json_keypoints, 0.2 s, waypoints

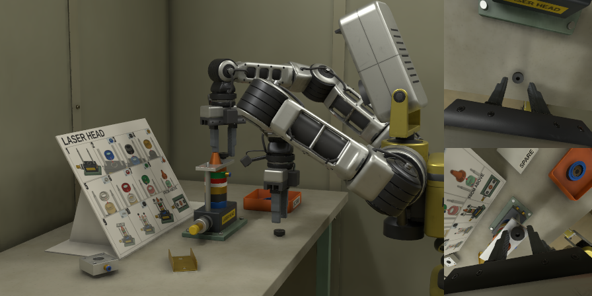R 491 -44 191, -1 0 -100, -62 -79 0, 37. L 326 11 52, 0 0 -100, -6 -100 0, 42. Base. Camera -50 1498 441, 33 -93 -14, -94 -33 0
{"right": {"points": [491.6, -44.4, 311.0, 508.5, -21.3, 191.0, 473.1, -66.5, 191.0]}, "left": {"points": [326.0, 11.3, 171.5, 324.4, -20.1, 51.6, 328.2, 42.2, 51.4]}, "base": [0.0, 0.0, 0.000]}

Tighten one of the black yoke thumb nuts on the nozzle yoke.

{"right": {"points": [491.3, -44.5, 310.1, 496.1, -15.9, 190.2, 485.5, -72.3, 190.1]}, "left": {"points": [325.6, 10.7, 172.1, 323.7, -20.3, 52.1, 328.0, 42.0, 52.2]}}
